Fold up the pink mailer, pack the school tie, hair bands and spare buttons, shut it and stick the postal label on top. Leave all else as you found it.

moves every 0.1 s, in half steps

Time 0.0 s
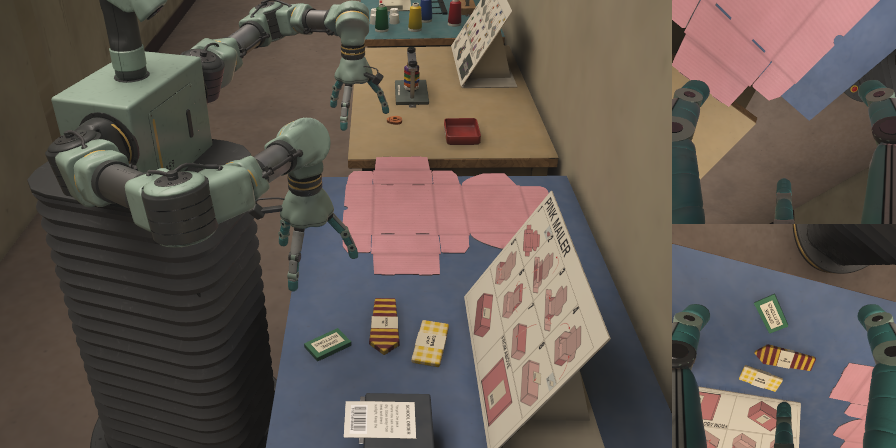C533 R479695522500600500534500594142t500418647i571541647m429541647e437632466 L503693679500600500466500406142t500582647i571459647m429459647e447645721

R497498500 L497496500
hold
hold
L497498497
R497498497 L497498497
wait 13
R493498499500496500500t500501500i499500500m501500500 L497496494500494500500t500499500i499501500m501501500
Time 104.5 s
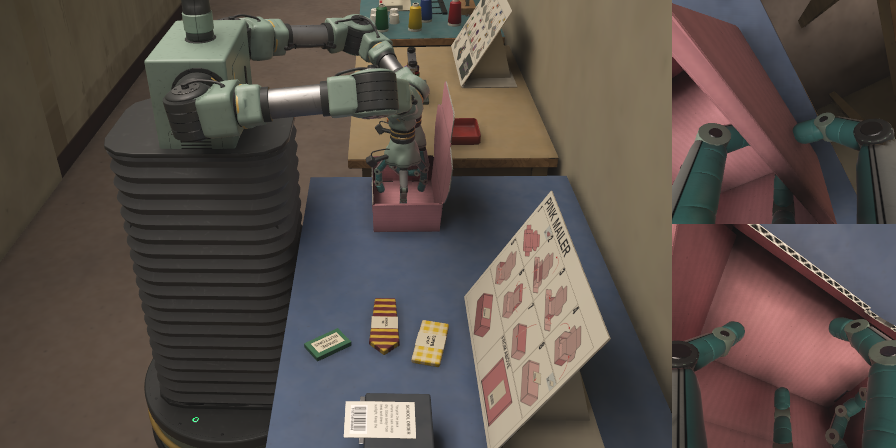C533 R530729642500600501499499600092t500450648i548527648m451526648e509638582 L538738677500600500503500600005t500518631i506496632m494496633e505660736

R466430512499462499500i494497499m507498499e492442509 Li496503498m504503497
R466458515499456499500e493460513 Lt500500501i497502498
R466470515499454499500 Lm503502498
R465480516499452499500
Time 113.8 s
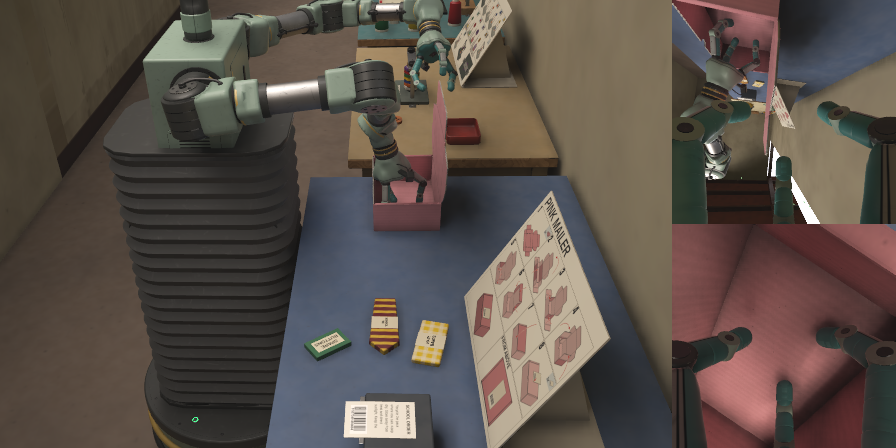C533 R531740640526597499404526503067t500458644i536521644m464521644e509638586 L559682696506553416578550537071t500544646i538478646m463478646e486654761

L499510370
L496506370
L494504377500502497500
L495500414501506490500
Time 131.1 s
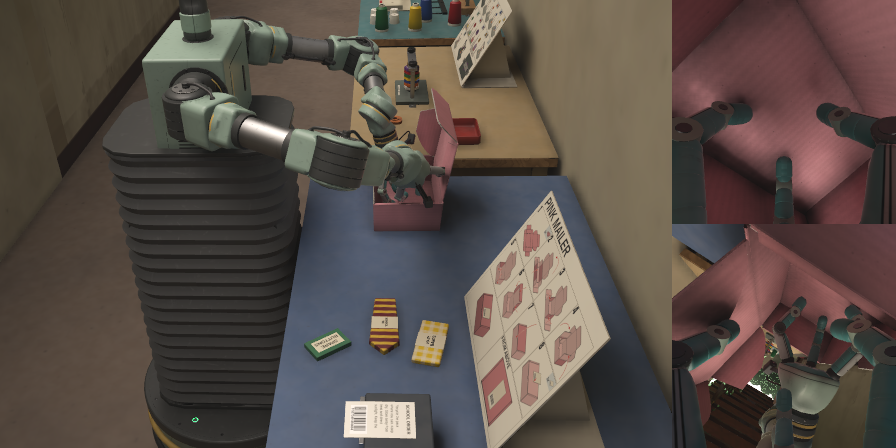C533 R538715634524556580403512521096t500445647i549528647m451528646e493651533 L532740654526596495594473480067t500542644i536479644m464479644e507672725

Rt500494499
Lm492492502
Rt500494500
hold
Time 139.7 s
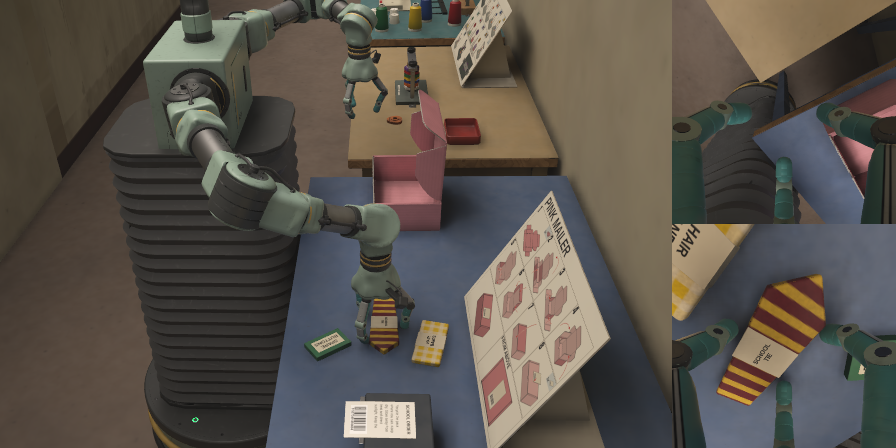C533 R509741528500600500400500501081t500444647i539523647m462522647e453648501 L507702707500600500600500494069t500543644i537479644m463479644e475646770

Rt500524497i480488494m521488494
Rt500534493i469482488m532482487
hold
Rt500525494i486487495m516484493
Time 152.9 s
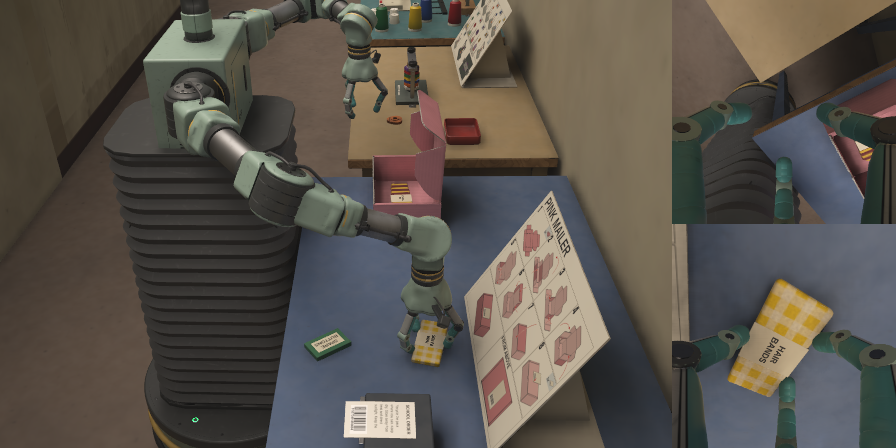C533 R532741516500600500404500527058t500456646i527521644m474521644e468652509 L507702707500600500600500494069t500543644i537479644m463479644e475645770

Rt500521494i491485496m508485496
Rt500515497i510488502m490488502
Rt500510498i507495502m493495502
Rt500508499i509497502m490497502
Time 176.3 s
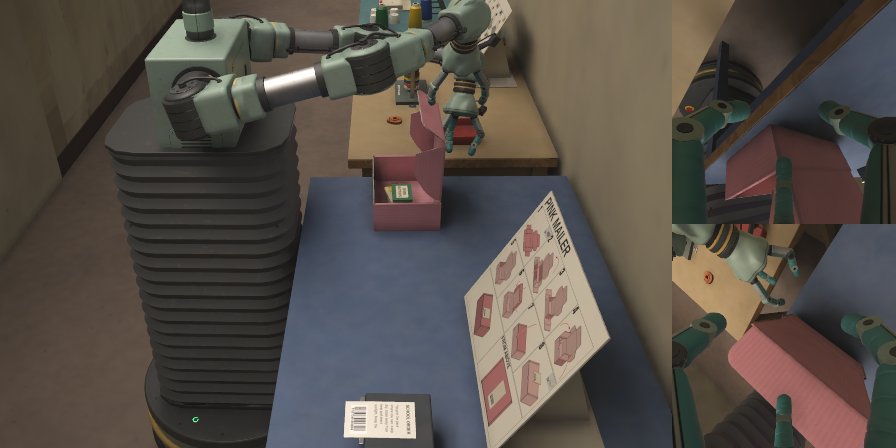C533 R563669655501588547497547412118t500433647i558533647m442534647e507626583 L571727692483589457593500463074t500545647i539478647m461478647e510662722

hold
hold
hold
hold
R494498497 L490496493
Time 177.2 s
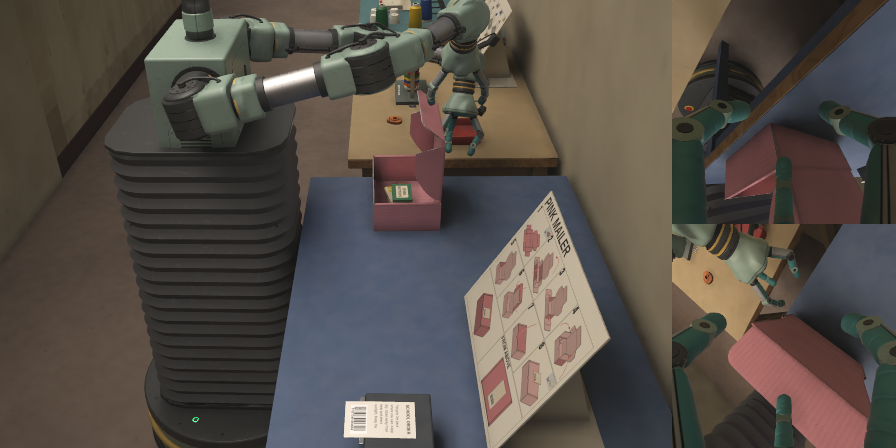C533 R563669655501588547497547412118t500433647i558533647m442534647e507626583 L570727691483589457593500463074t500545647i539478647m461478647e510662722

hold
hold
R491518497
R484536499
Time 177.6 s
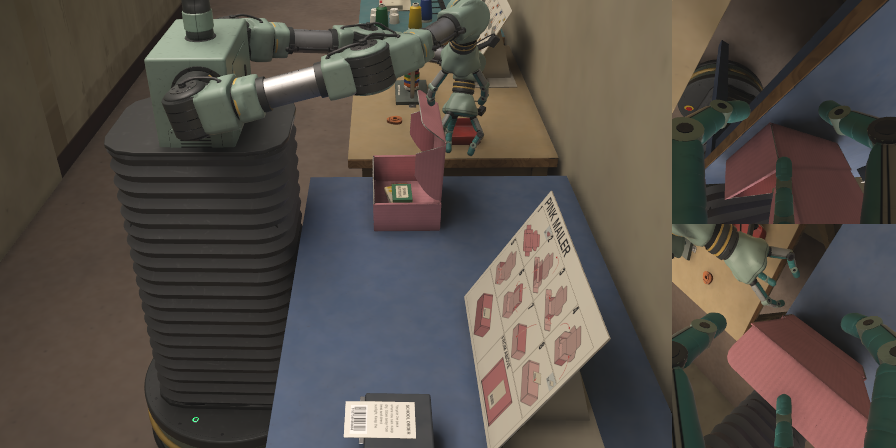C533 R563670655501588547497547412118t500433647i558533647m442534647e507626583 L570727691483589457593500463074t500545647i539478647m461478647e510662723

R475544497
R465536499 L494496492
R452526498 L491502463
R439524499500500503500 L488506427
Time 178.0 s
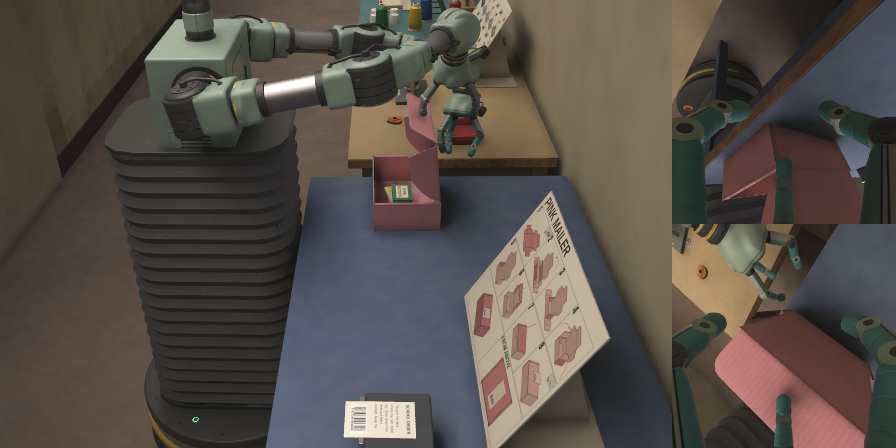C533 R557677655501588547497547412118t500433647i558533647m442533647e508630577 L570728689483589457593500463074t500545647i539478647m461478647e510662722

R428528499 L485512398
R422532499501500504500 L485514390
R422538499 L486514388
R425542499501500504500m499502500 L483512391
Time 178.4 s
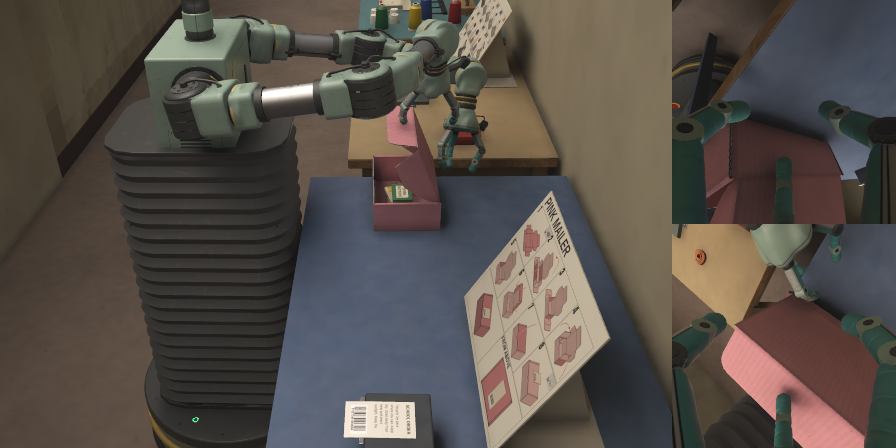C533 R545682655500588547496547412117t500433647i558533647m443532647e507632569 L568731671483589457593500463074t500545647i539478647m461478647e511664718

R428550502 L476512390
R432556501 L472510397
R435560501500500503500 L475506425
R442562499500500506500m498502500 L483500461
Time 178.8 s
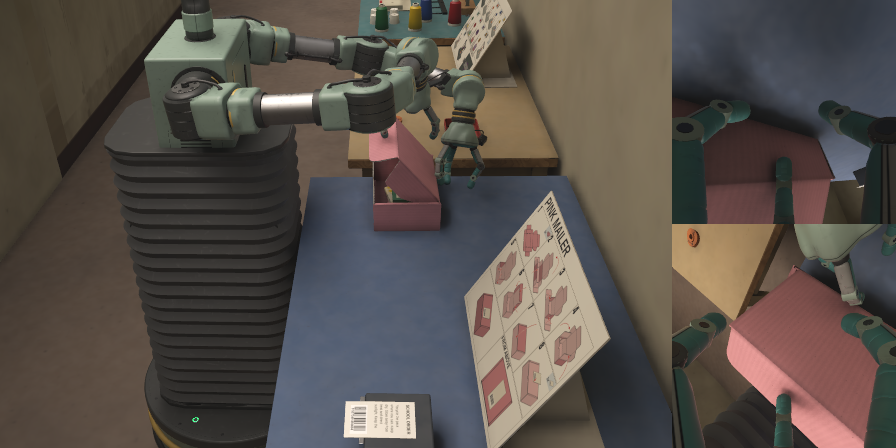C533 R534692656498588547495547412117t500433647i558533647m442533647e507637564 L565733655483589457593500463074t500545647i539478647m461478647e512667712

R455558501500500511500
R467554502502500516500
R476548502503500520500m499502499 L496498501
R480546500502500521500m500502499
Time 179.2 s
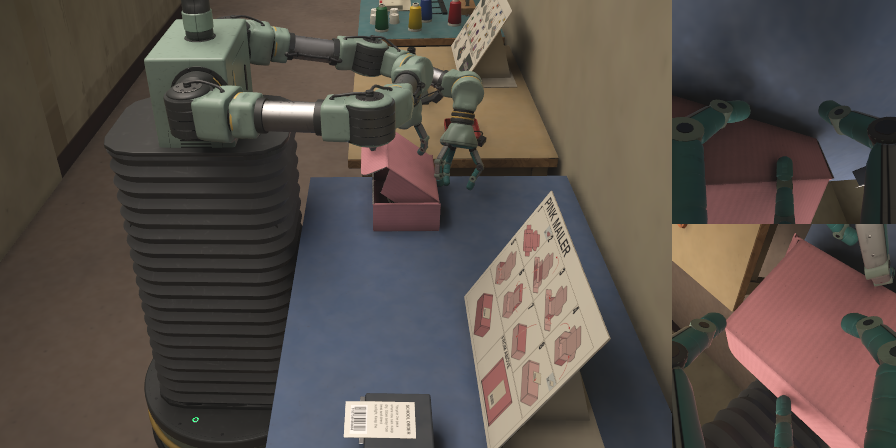C533 R529701656490587547490547412119t500433647i558533647m440534646e507644563 L564733655483589457593500463073t500545647i539478647m461479647e512667712

R491540497
R504534499501500504500m501501500 Lm500498500
R513528498m502501500
R521526498501500499500
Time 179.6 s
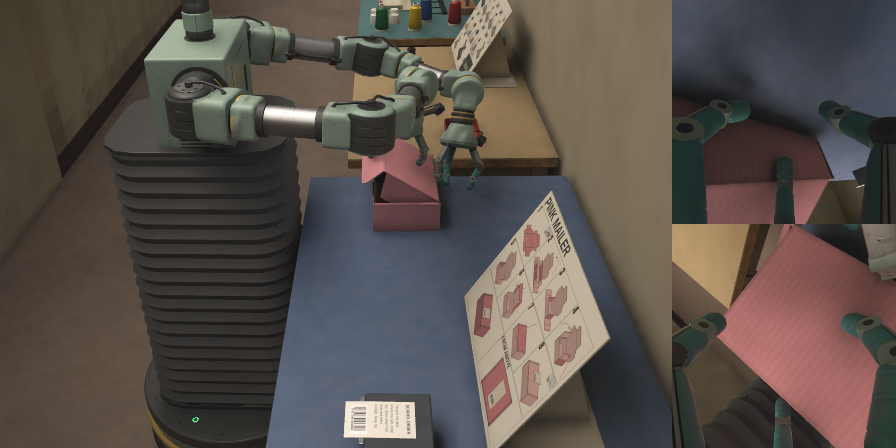C533 R529707656486587548488547412121t500433647i558533647m437534645e507649564 L564733655483589457593500463073t500545647i539478647m461479647e512667712

R527524498500500503500m505501501
R530522498m507500502 Lm500497499
R518522498500500497500m509500502
R506522497500498486500m512500503
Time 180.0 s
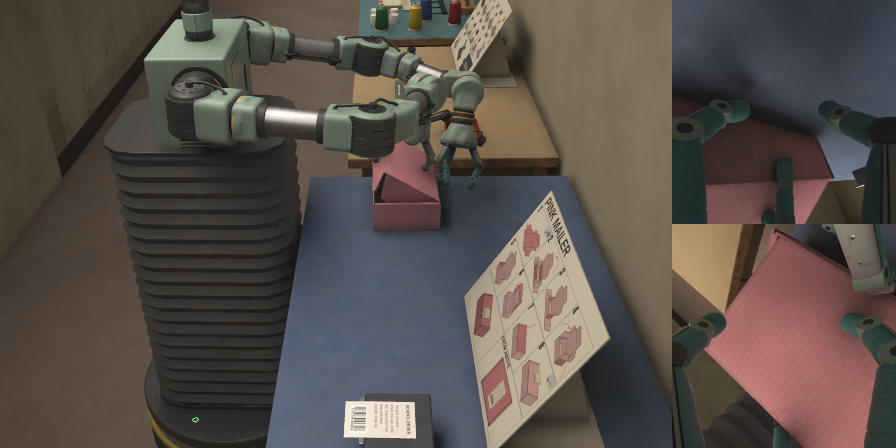C533 R533711656484586548487546412123t500433647i558533647m434535645e508652567 L565733655483589457593500463073t500545647i539478647m462479646e512667712

R491522497498498476500m514499503 Lm499496500
R484524499498498470500m515499503
R482526499498500467500i500502500m517499503 Lm499495501
R479524499500500469500i499503500m518499502
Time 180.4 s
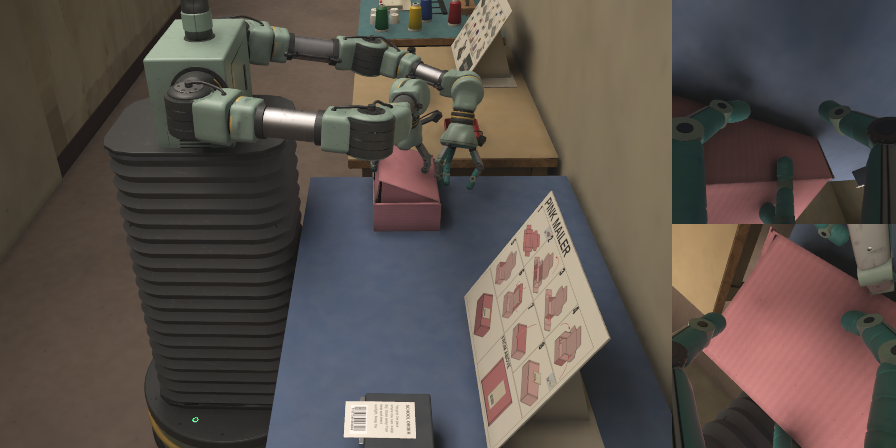C533 R531715656498589546495546411122t500433647i560532646m436535646e507652564 L565733655483589457593500463073t500545647i539478647m462479646e512667712

R469510500500500483500m518499502 Lm498494501
R459498499501498499500m518498502
R458506500501500499500i495504501m516498502 Lm499494500
R462526499500500489500i493503501m513498501
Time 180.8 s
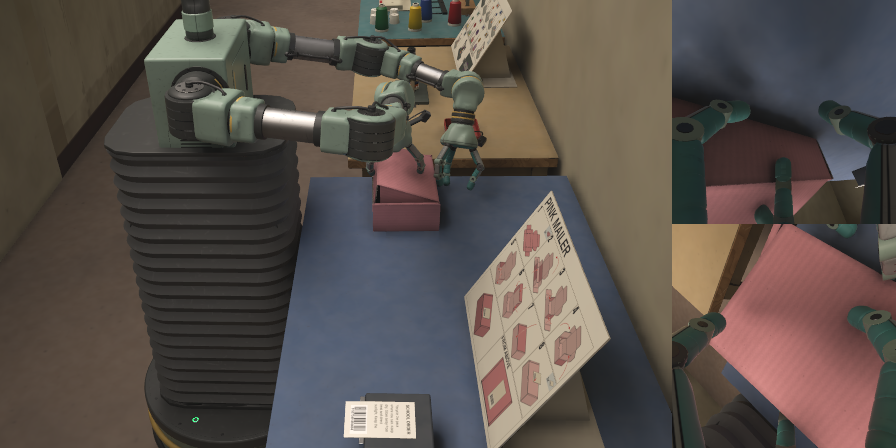C533 R526716656504588547498547412120t500433647i566533645m448535647e507652561 L565733655483589457593500463075t500545647i539478647m460476647e512667712

R469544500500500480500i490502502m509498501
R476548499501500479500i487501502m506498500
R483538500501500487500i483503503m504499500
Ri480503503m503499500 Lm500498500
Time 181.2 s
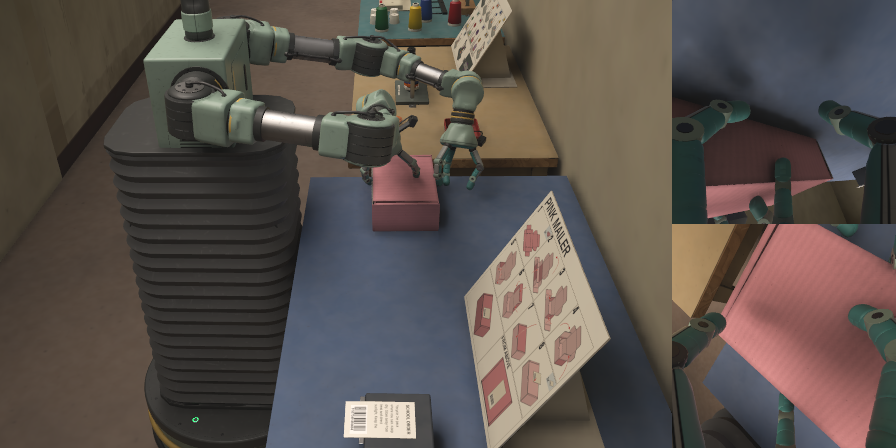C533 R523721656515587546504546411116t500433647i563533645m449532647e506654561 L564733655483589457593500463074t500545647i539478647m461476647e512667712

Ri482501503m500500501
Ri484502502m500500501
Ri484503502m499500500 Lm499498500
Ri484503502m500501500
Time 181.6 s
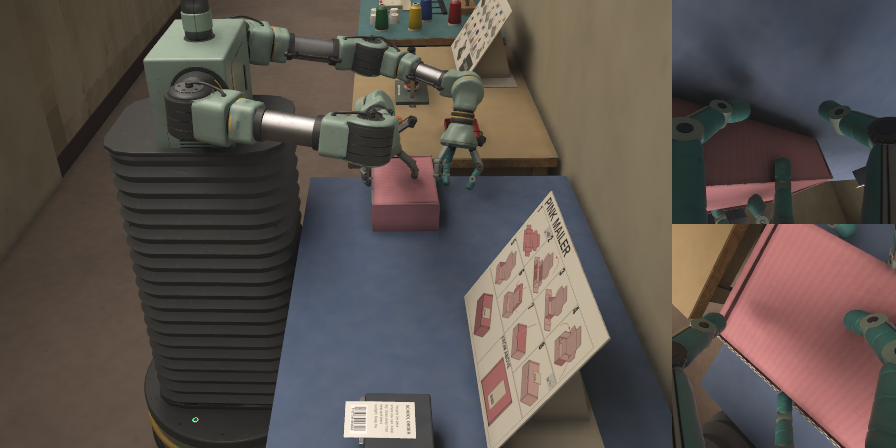C533 R523721656516587546505546411117t500433647i561533646m445532647e506654561 L564733655483589457593500463074t500545647i539478647m461476647e512667712

Ri484503502m500501500 Lm499499500
Ri483503503m499501500
R489488492t500509499i486496501 L501476507t500491500i493504500m506505500
R484448479t500512500i486494501m499500500 L509438520t500488500i490506500m510507500
R475422451t500511500i488494501 L510404538t500488500i490506500m510507500
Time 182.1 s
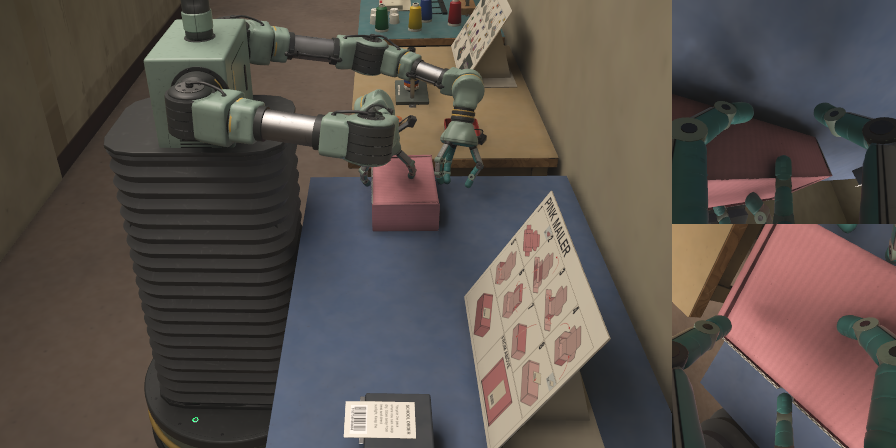C533 R522720655515588546504546411106t500440647i550530647m444533647e506653560 L565730656483589457593500463062t500538647i534481647m465480647e512665713

R469418414t500506500i490493500 L498390554t500487500i489506500m510506500
R459442382t500503500i490494500m499500500 L475404571t500487500i489506500m510506500
R457462363501502501500t500503500i490494500e435470369 L451430584t500487500i489506500m510506500
R466474358501506501500t500505500i490494500e422476365 L435454595t500494500i491505500m511506500
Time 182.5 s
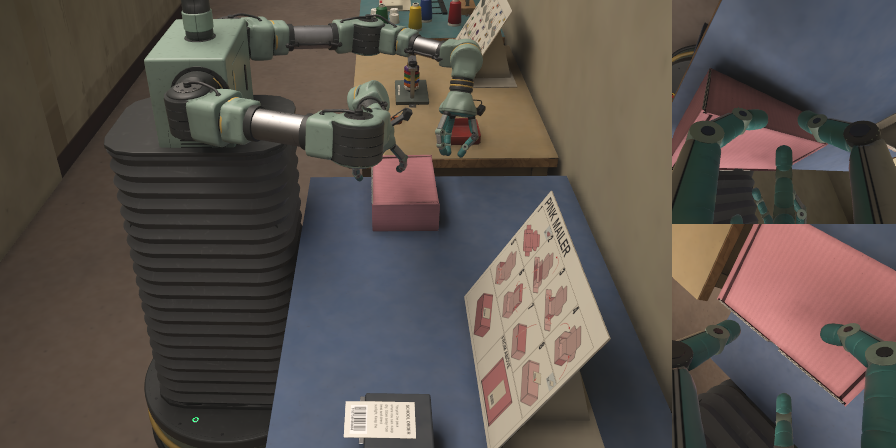C533 R517708638514587547504547412094t500447647i539523647m443533647e499645542 L563714667484589457593499463032t500522647i521488647m477487647e510656725

R477482355503510500500t500507500i490494500m499501500 L423470601499500501500t500495500i495503500m505503500
R488486354503514500500t500507500i495497500 L419472603499504499500i497502500m505503500
R496490353504518499500t500511500i496498500 L416474600496512493500t500495498i495503498m504502498
R500492352504520499500t500512500m499501500 L422474586493524485500t500499500i499501500m502501500
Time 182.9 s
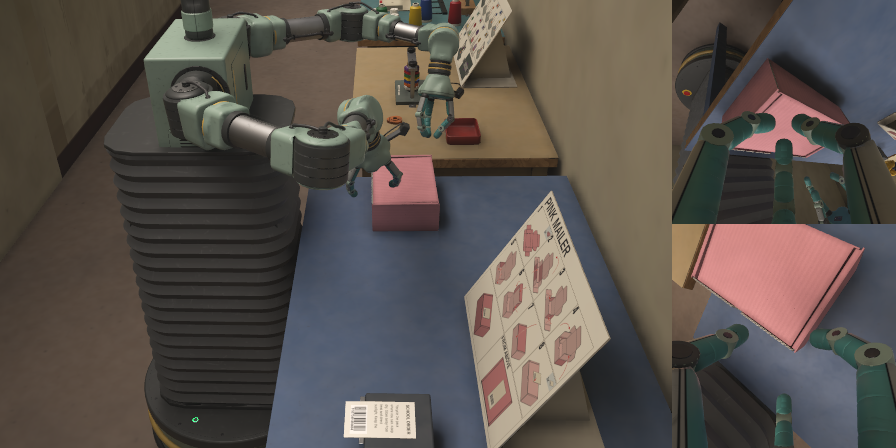C533 R515706614518586547497548413082t500456647i531518647m442533647e482644520 L551709684484589457592497461018t500517647i515491647m485491647e499654746

R503492351506522500500t500501500i498498500m501500500 L436474566491538475500t500501500
R503494351506522500500t500506498i489493496m513492500 L452476543488548466500
R504494353506522500500t500504500i500500499m501499500 L466478526487554462500
R505494351504522499500i502501500m505497499 L476478516485554461500
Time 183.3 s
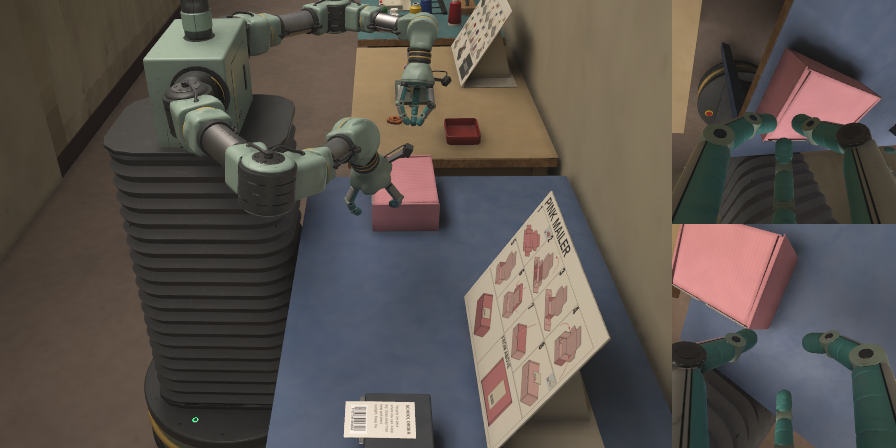C533 R516705589525584548486552415066t500464646i524514645m449530647e460645504 L542705693489588454578479441018t500517647i515492647m485491647e489653758

R504492353504522499500m508495499 L479480510485554461500
R503492351504522499500m509495499 L483480509487554459500
R501492353504522499500m510494500 L483482506487554459500
R504492353504522499500m511494500 L484482504487554459500
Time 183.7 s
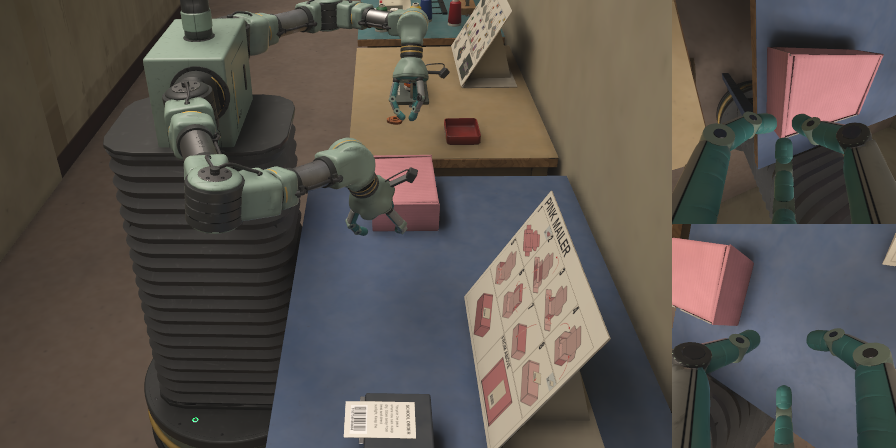C533 R517704564531583546476554419063t500466647i529516646m456525646e441647497 L539702694495587450549459423019t500517647i515492647m485491647e484653763

R504492353504522499500m511494500 L483484506485554461500
R504494353504522499500m510494500 L486482506485554461500
R504494353504522499500t500508498i491495498m507496499 L485482507485554461500
R504492353504522499500t500516495i481489493m516490495 L487484504488546466500
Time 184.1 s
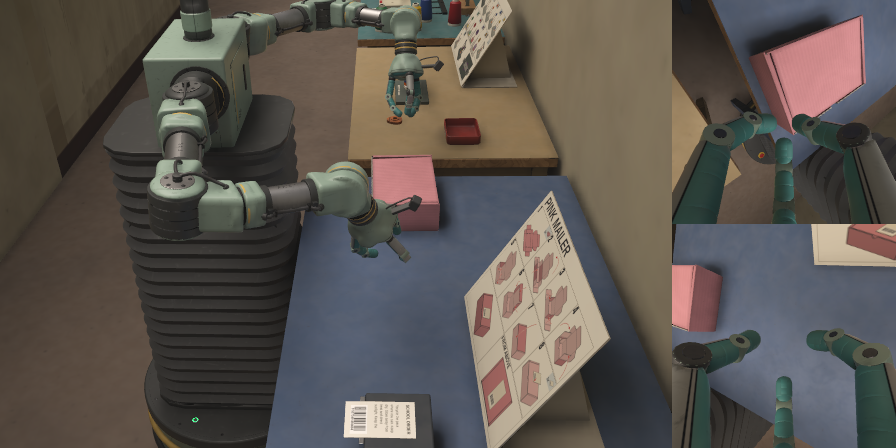C533 R518703539538581544467557425051t500468646i527516646m468518646e428648494 L537700695498583445512445417019t500517647i515492647m485491647e479653767

R504492353504522499500t500500499i500501500m502499500
R504490353504522499500t500492502i508505503
R504492353504522499500t500490503i512507504
R504492353506522497500m498501501 L499498501500500500500
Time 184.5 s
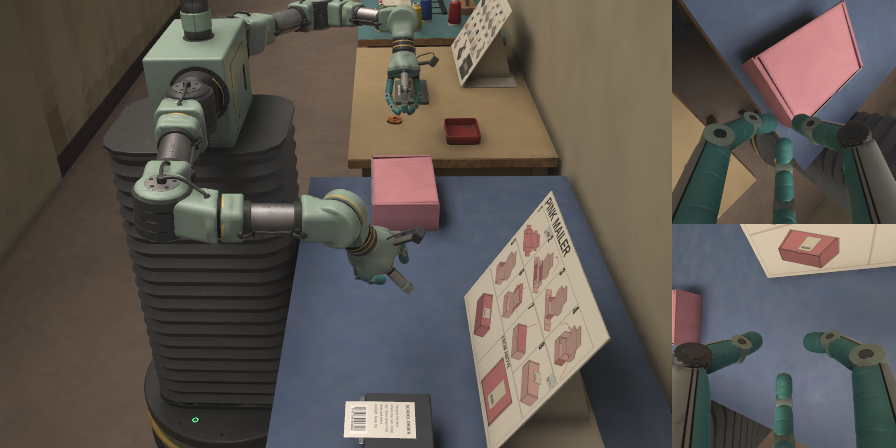C533 R519702514544580542458559431049t500467646i527516646m471517646e423648494 L536699695498582442497442418019t500517647i515492647m485491647e478654768

R505492354506522497500
R504492356504522499500
R504492356504522499500
R504492359503522497500e555496506 Le504500499
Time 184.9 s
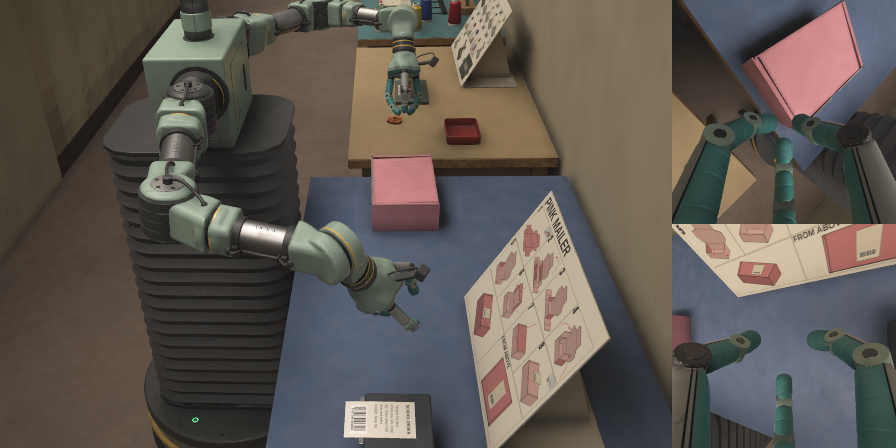C533 R520701489549578539451562439051t500466647i529517647m471517647e426648494 L536699695498582442497442418019t500517647i515492647m485491647e478654768

R503492366503522497500e569494509 Le504500499
R503492383501520499500
R502492421
hold
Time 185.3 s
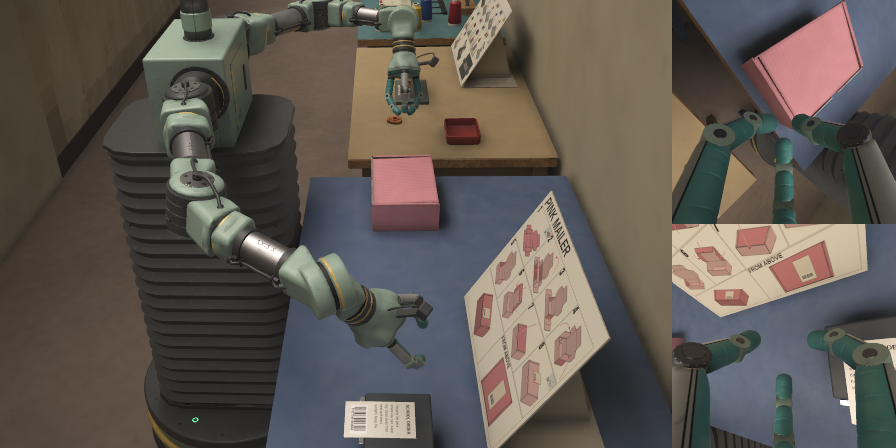C533 R521701469554576535445564446051t500466647i529517647m471517647e437647496 L536699695498582442497442418019t500517647i515492647m485491647e478653768

hold
hold
R496496501
hold
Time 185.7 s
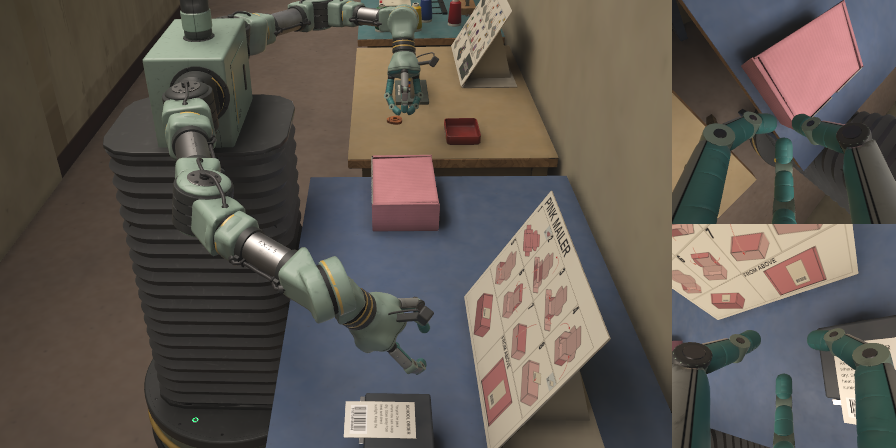C533 R521701467554577534444563446051t500466647i529517647m471517647e438647496 L536699695498582442497442418019t500517647i515492647m485491647e478653768

hold
hold
R497496506 L501498504
L503498506
R497494506
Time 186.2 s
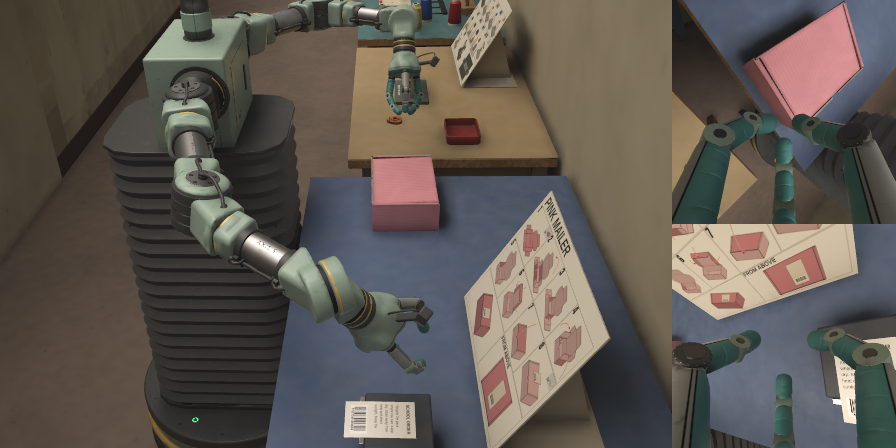C533 R521701467554577534444563446051t500466647i529517647m471517647e437647496 L537699696498582442497442418019t500517647i515492647m485491647e478653768

hold
hold
hold
B499500499
B495500489
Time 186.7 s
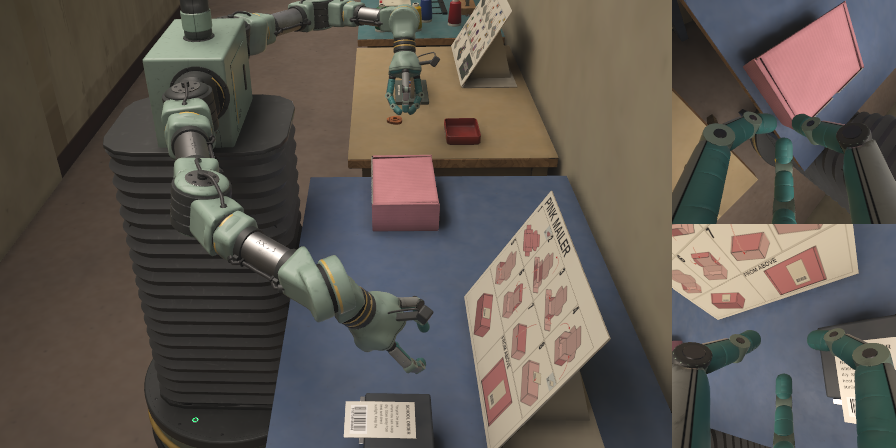C533 R521701467554577534444563446051t500466647i529517647m471517647e437647496 L537699696498582442497442418019t500517647i515492647m485491647e478653767

B487502472
B479503454
B475504446
B476503448
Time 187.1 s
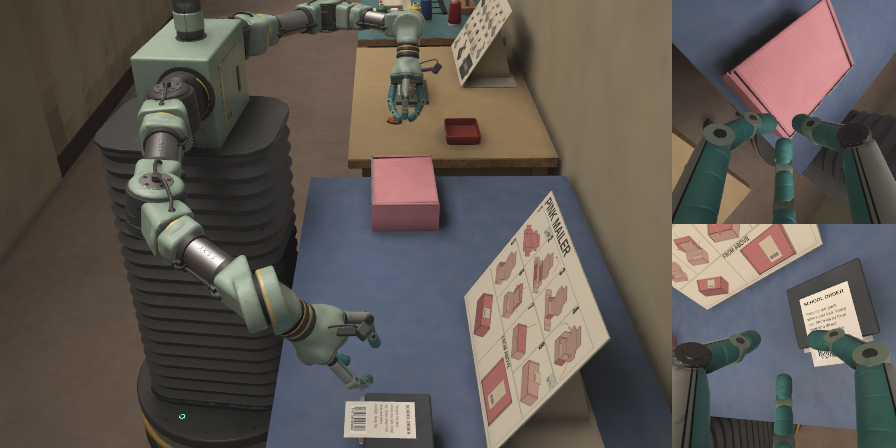C533 R495701458558577528439563452051t500466647i529517647m471517647e414647495 L535699683492582443488442419019t500517647i515492647m485491647e484653761

B482502461
R509500506500500500500 B491501481
hold
hold
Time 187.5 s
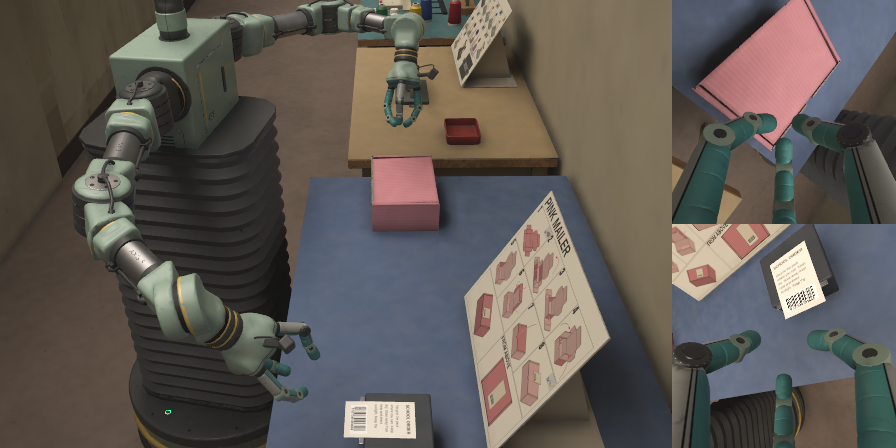C533 R477700454560576524436564457051t500466647i529517647m471517647e400648496 L533698676488582444483442420019t500517647i515492647m485491647e488653756

hold
R490494502
hold
hold
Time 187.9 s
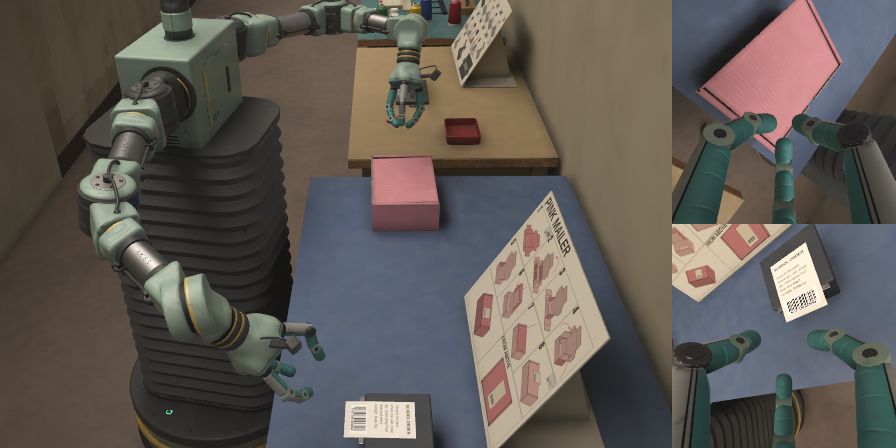C533 R477701454560576524436564457051t500466647i529517647m471517647e400647496 L533699676488582444483442420019t500517647i515492647m485491647e488653757

hold
hold
R501508504504522499500
R499518504510544496500
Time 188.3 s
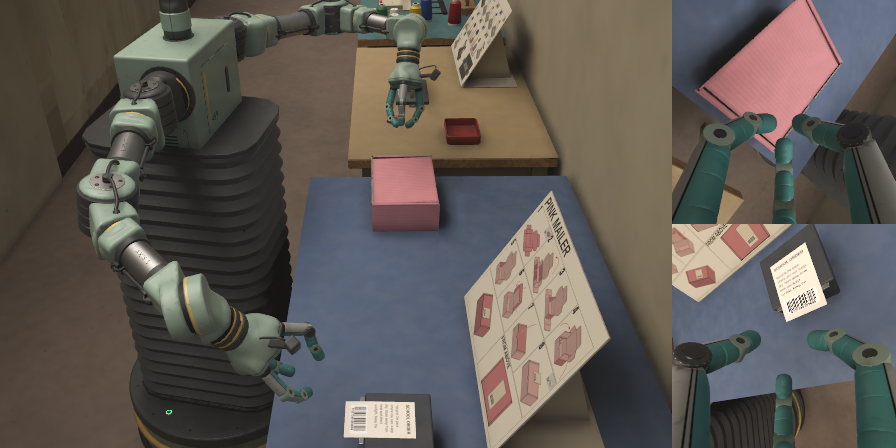C533 R478701454560576523435564458051t500466647i529517647m471517647e399648496 L533699676488582444483442420019t500517647i515492647m485491647e488653756

R496526504513562493500
R497532506514566491500
R504546507514564491500 L497496503
R513568507514556491500
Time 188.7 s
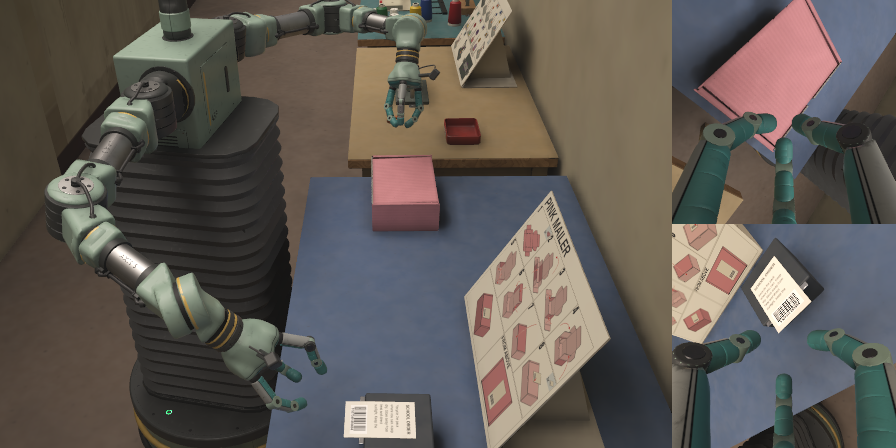C533 R478707454568573505428568488051t500466647i529517647m471517647e386649497 L533698676488582444483442420019t500517647i515492647m485491647e488653757

R518590504508540494500
R520598503
R513574501
hold
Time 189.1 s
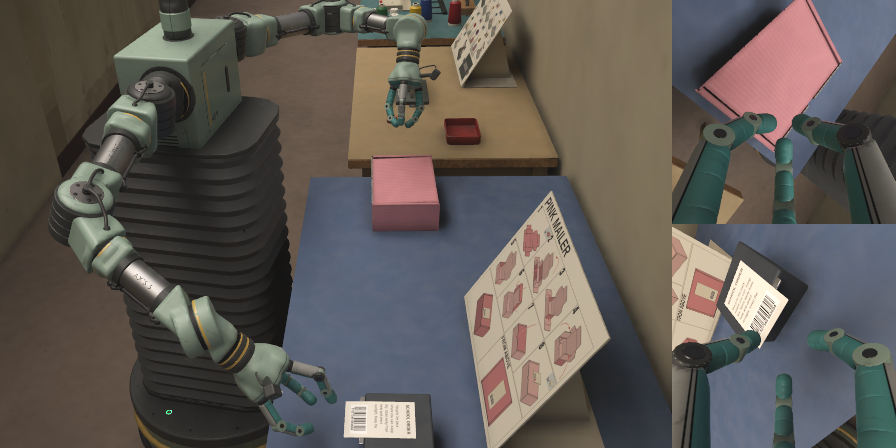C533 R481722454570571496429570504051t500466647i529517647m471517647e389652497 L533699676488582444483442420019t500517647i515492647m485491647e488653757

hold
hold
R497496503
hold
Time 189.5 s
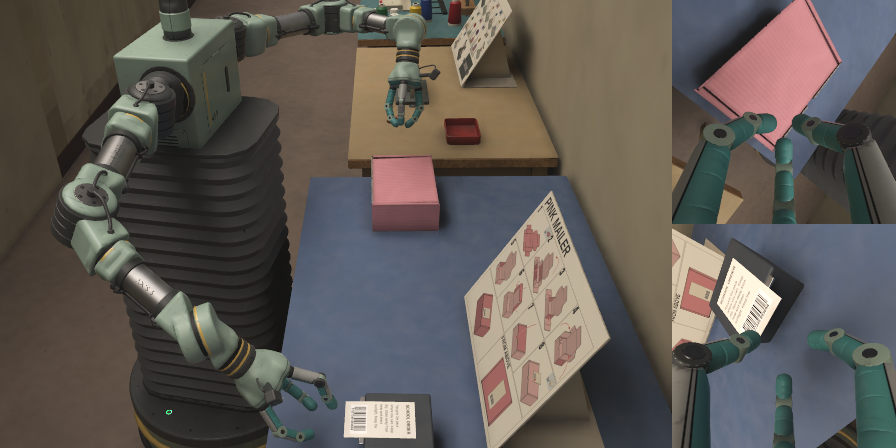C533 R481724454570571496429570503051t500466647i529517647m471517647e390652497 L533698676488582444483442420019t500517647i515492647m485491647e488653757

hold
R521512498
R541522495
R554522497
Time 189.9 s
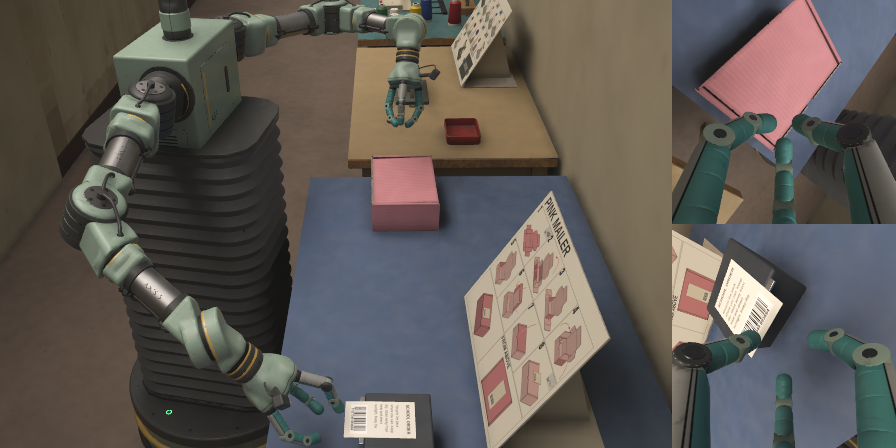C533 R485726453570571496429570503051t500466647i529517647m471517647e393653497 L533698676488582444483442420019t500517647i515492647m485491647e488653757

R554512497
R548502499
R545496499
R530494501
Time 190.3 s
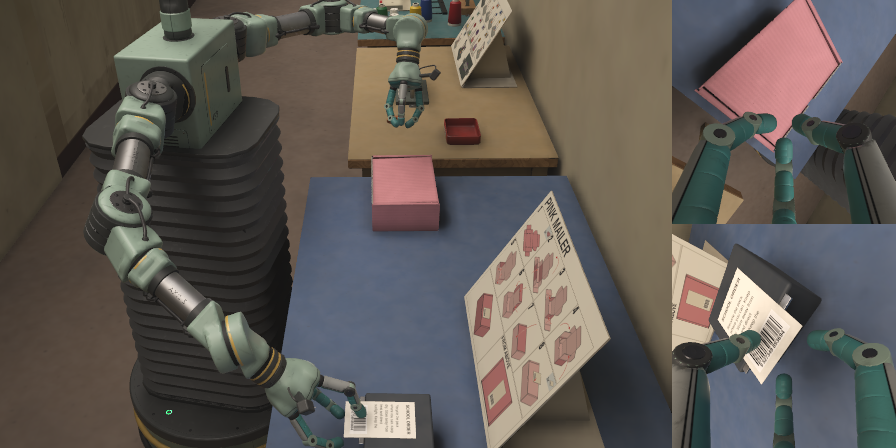C533 R493727453570571496429570503051t500466647i529517647m471517647e402656497 L533698676488582444483442420019t500517647i515492647m485491647e488653757

R516494501
hold
hold
hold
Rt500505500i495497500m504498500
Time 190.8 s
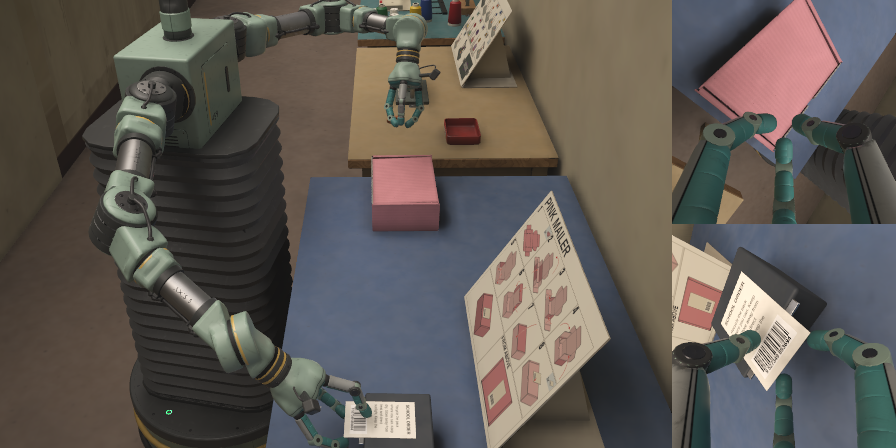C533 R495727452570571496429570503051t500466647i529517647m471517647e404656497 L533698676488582444483442420019t500517647i515492647m485491647e488653757

hold
Rt500505500m504498500
Rt500505500i495497500m504497500
Rt500505500i495497500m504497500
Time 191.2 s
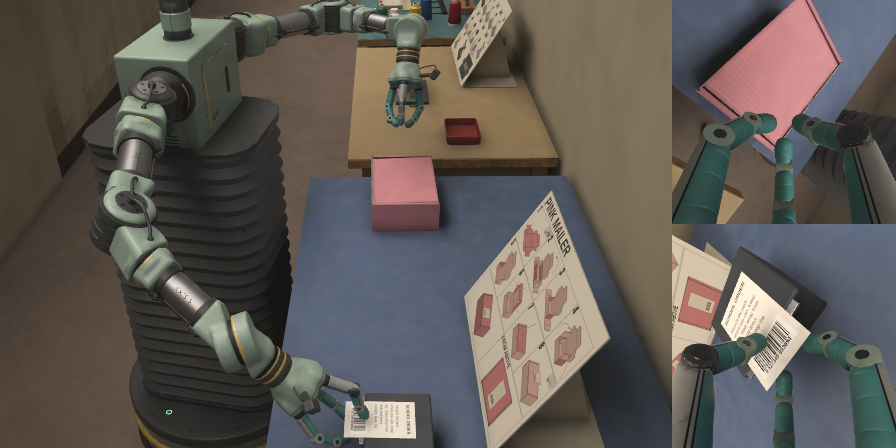C533 R495727452570571496429570503038t500474647i523513647m476514647e404656497 L533698676488582444483442420019t500517647i515492647m485491647e488653757

Rt500505500i495497500m504498500
Rt500505500i495497500m504498500
Rt500505500i495497500m504498500
Rt500505500i495497500m504498500
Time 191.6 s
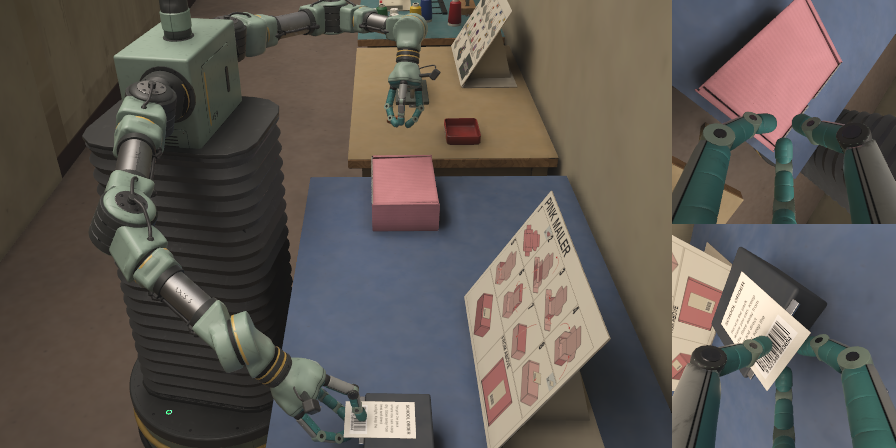C533 R495727452570571496429570503026t500479647i517510647m480511647e404656497 L533698676488582444483442420019t500517647i515492647m485491647e488653757

R499496501t500500499i495497500m504498500
Ri495497500m504497500
Rt500499500i495497500m504497500
Ri495497500m505497500
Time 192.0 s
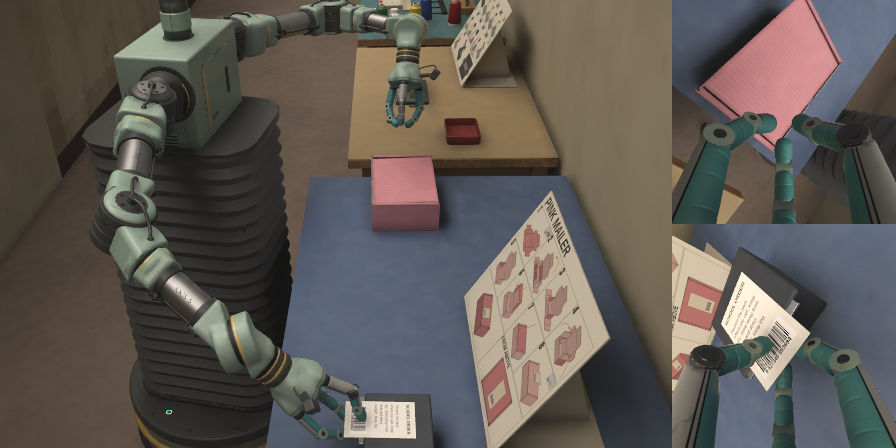C533 R495727452570571496429570503019t500478647i511507647m485508647e404656497 L533698676488582444483442420019t500517647i515492647m485491647e488653757

Ri495497500m505498500
Ri495497500m505498500
Ri495497500m505497500
Rm505497500
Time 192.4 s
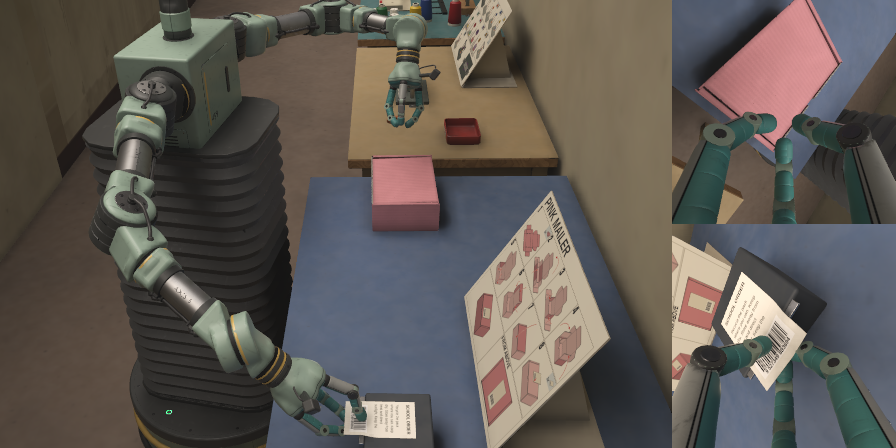C533 R495727452570571496429570503010t500478647i506504648m491505647e404656497 L533698676488582444483442420019t500517647i515492647m485491647e488653757

Ri497498499m505497499
Rm505497500
Rt500505498i493496496m506497497
Rt500509496i488494492m510495493
